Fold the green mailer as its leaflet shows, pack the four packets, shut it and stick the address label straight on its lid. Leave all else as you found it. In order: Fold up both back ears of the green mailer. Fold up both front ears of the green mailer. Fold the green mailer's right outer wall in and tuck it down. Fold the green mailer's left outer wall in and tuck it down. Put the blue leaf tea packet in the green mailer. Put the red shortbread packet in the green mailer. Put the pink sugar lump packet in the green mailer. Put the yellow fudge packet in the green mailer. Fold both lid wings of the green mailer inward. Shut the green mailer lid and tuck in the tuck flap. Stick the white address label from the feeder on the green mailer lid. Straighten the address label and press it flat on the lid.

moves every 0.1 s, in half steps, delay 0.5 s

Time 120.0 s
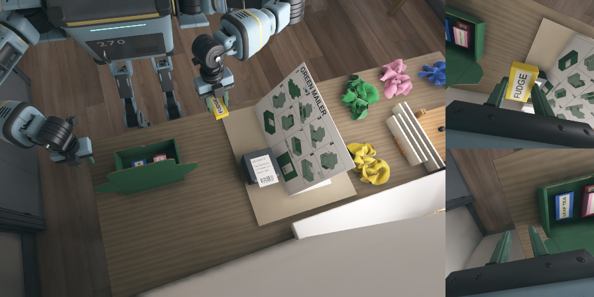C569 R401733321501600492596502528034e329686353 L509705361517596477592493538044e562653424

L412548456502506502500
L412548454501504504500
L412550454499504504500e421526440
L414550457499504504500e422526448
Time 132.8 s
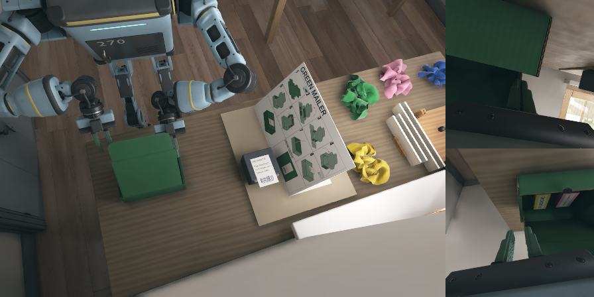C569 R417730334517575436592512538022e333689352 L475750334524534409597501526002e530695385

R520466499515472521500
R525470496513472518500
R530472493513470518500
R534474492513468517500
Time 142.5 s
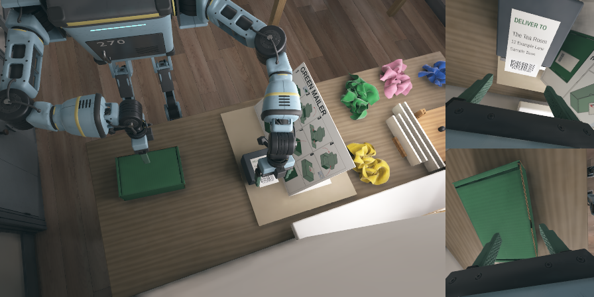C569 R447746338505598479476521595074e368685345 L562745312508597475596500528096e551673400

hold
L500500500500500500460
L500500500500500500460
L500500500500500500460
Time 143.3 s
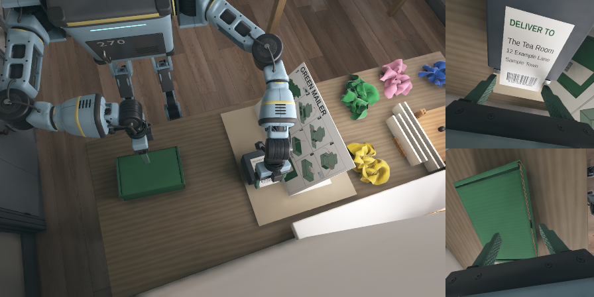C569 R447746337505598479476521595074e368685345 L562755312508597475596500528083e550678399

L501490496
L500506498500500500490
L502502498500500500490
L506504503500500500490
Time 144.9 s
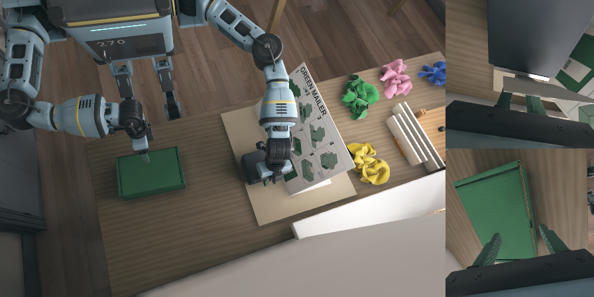C569 R447746338505598480476521595074e368685345 L562753312508597476596500528024e550678399

L499484506
L499480506
L497480506
L499484504
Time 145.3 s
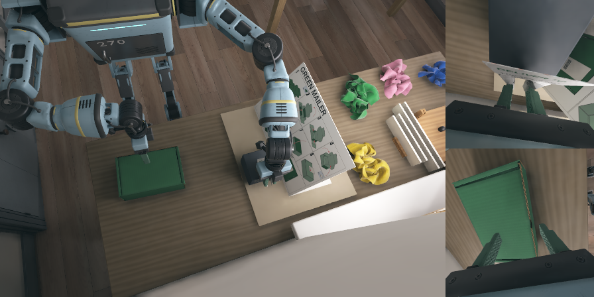C569 R447746337505598480476521595074e368685345 L562753312508597476596500528024e550678399

L499488504
hold
hold
L500500500
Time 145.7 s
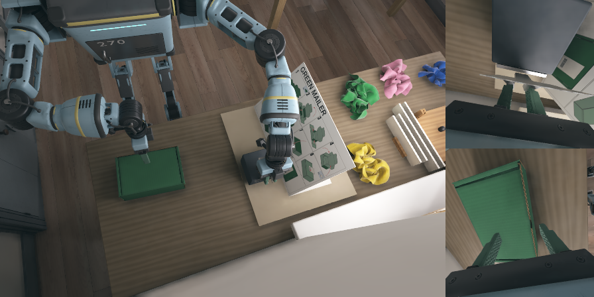C569 R447746337505598480476521595074e368685345 L562749313508597476596499528024e551676400

hold
L500500500498500500500
L500498500487500496500
L502498500475500492500
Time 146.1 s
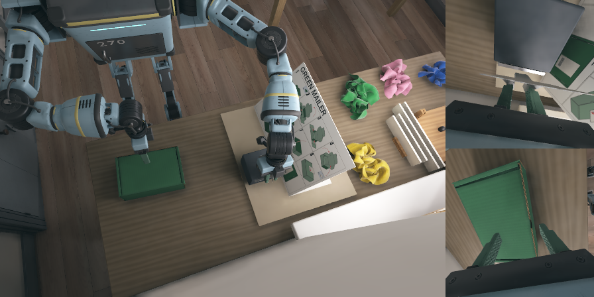C569 R447746337505598480476521595074e368685345 L562747314508597476596500528024e552674402

L502500500467500490500
L500504498465500492500
L501508496465500492500e522502534
L501510496465500490500e519506532
L501510496467500490500e516514527
L500512498471500493506
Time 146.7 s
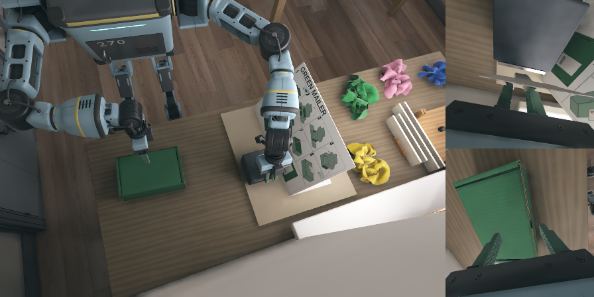C569 R447746337505598480476521595074e368685345 L562747314511594467596499528024e555673406

L500508498477500494500
L500508498485500495510
L502504498490500496500
L503502496496500497512
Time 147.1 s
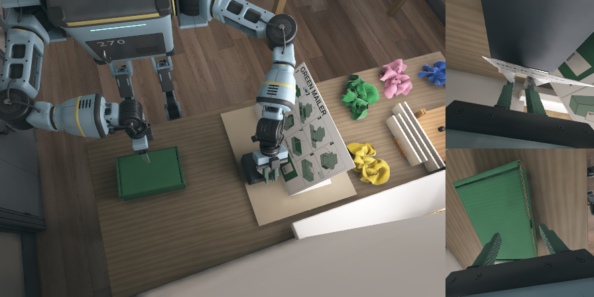C569 R447746337505598480476521595074e368685345 L562748313517580443596499528024e561674415

L503504494502500500500
L501504496506500501511
L500504500508500501500
L500504502508500501509
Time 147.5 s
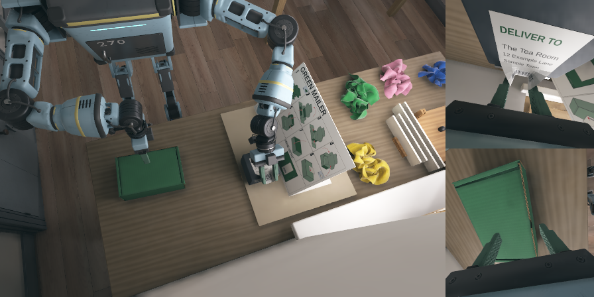C569 R447746338505598479476521595074e368685345 L562750313521568430596500528040e563679419

L500506502508500503500
L500506500510500504508
L500506500510500502500
L500504500508500501514
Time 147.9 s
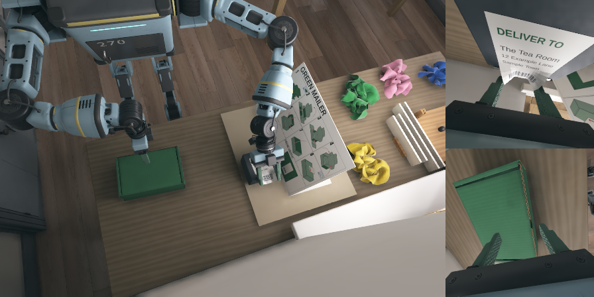C569 R447746337505598480476521595074e368685345 L562751312521568430596500528063e563679419

L500502500506500503500
L500500500506500503500
hold
hold
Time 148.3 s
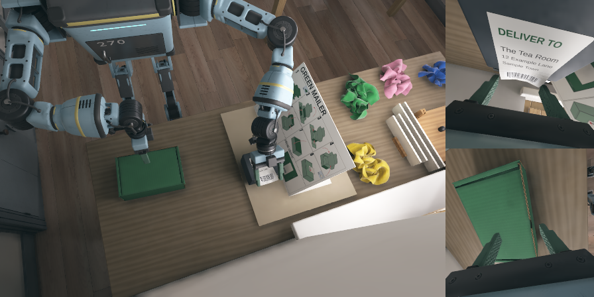C569 R447746337505598480476521595074e368685345 L562752313519573434596500528080e562677417

hold
L502500500514498502492
L502500498529498507500
L500498498535498510500
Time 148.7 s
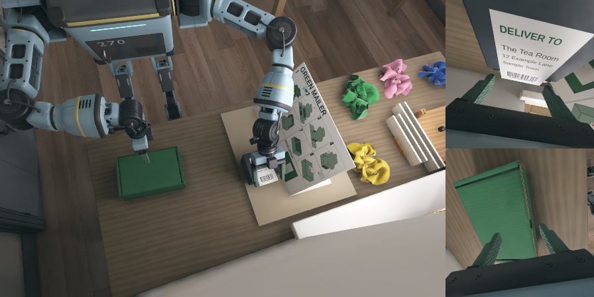C569 R447746338505598480476521595074e368685345 L562753313518577438596500528094e561676415

L500500500535498510500
L500500502533498510500
L498500502532498512500
L500498502534498512500
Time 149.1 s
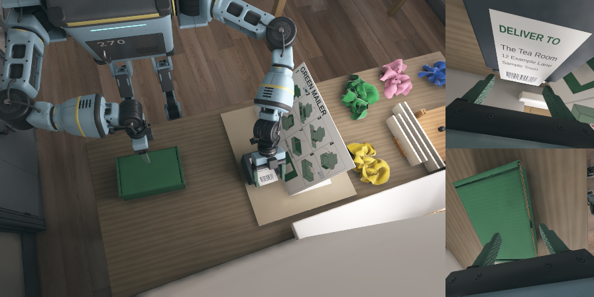C569 R447746338505598479476521595074e368685345 L563753313518580442596500529087e560676414

L500498502533498510496
L498506500519498505500
L500516500
L502518500
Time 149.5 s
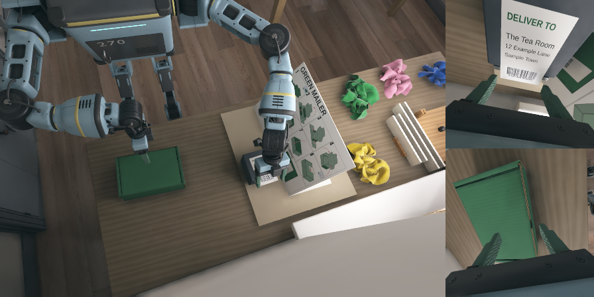C569 R447746337505598479476521595074e368685345 L563752313512593465595499530086e554675404

L502516500500500500492
L500512498
L502512498500500498490
L502514498500500498490
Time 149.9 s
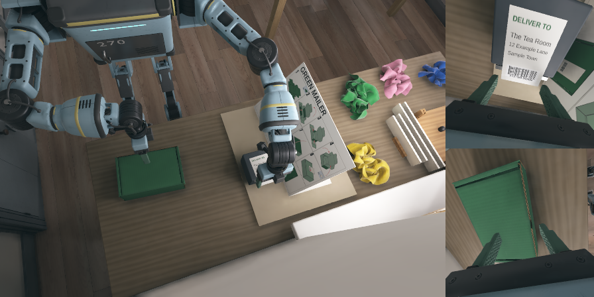C569 R447746337505598480476521595074e368685345 L562753313505599486595500531082e545679394

L502516498500500500490
hold
hold
hold
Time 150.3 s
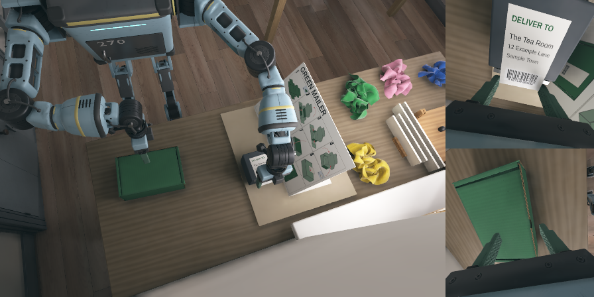C569 R447746338505598479476521595074e368685345 L562755313505599486595500531076e544681393

hold
hold
L502502498
hold
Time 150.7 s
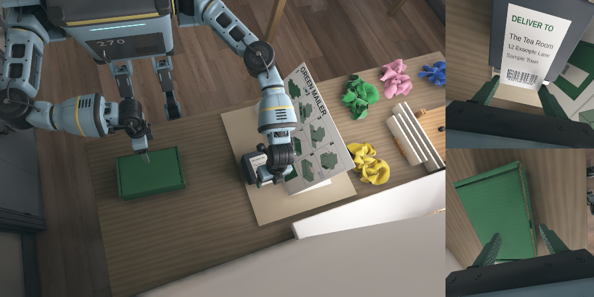C569 R447746338505598479476521595074e368685345 L562755313504599486595500531075e544681393

hold
L501504496500500500497
L500500498
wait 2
L500500500500500500522
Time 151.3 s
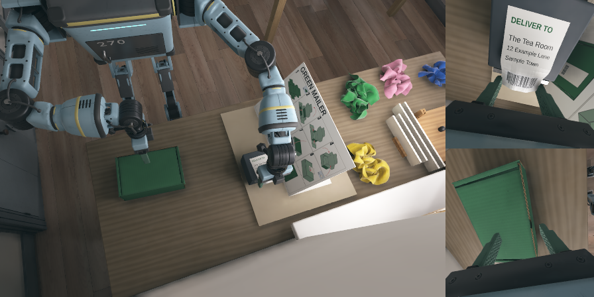C569 R447746338505598480476521595074e368685345 L562755313504599486595500531066e544681393

hold
hold
hold
hold
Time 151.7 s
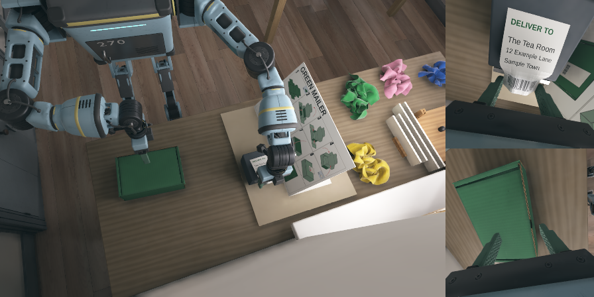C569 R447746337505598479476521595074e368685345 L562755312504599486595500531063e544681393

L500512500
L502530498498500498500
L503534496
L501524496
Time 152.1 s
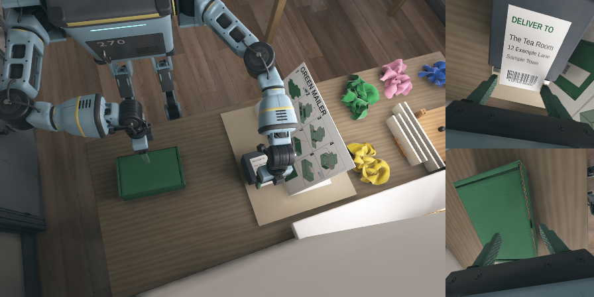C569 R447746337505598479476521595074e368685345 L562755312504599486595500531085e544681393

L501514496
L500506498
hold
L500500500500500500496
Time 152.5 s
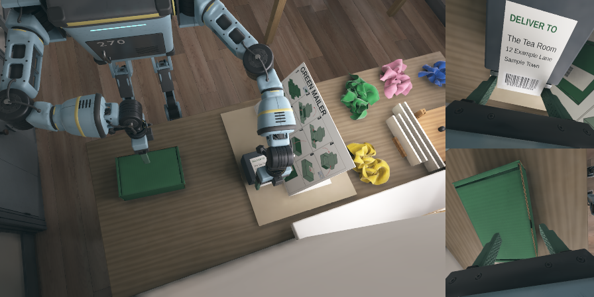C569 R447746338505598480476521595074e368685345 L563759312505599486595500531085e543683392

hold
hold
hold
L500502500500500500493
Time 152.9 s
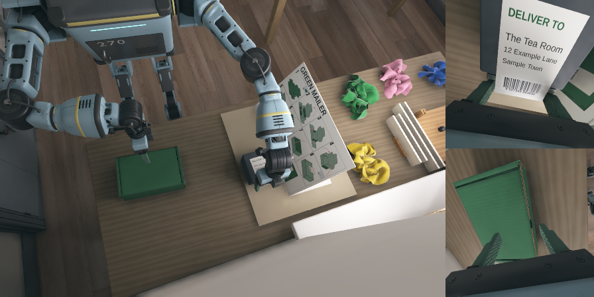C569 R447746337505598480476521595074e368685345 L563762312505599485595500531085e541685391

hold
hold
L500496500
L500492500
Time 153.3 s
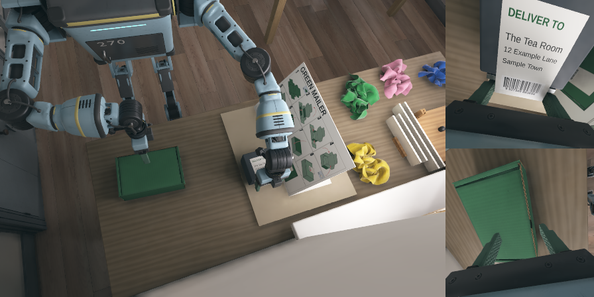C569 R447746337505598480476521595074e368685345 L563762312505599485595500531081e541685391

L500486500
L500484500
L500488500
hold
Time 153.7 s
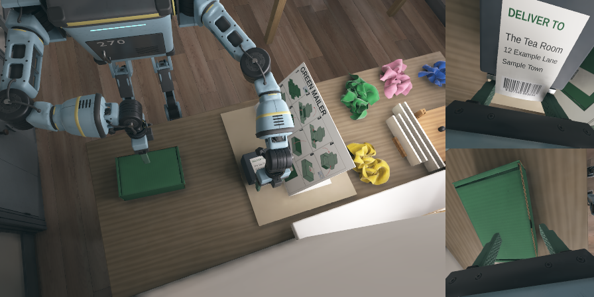C569 R447746338505598479476521595074e368685345 L563762312505599485595500531075e541685391

hold
L500500500500500500490
L500500500500500500490
L500500500500500500490
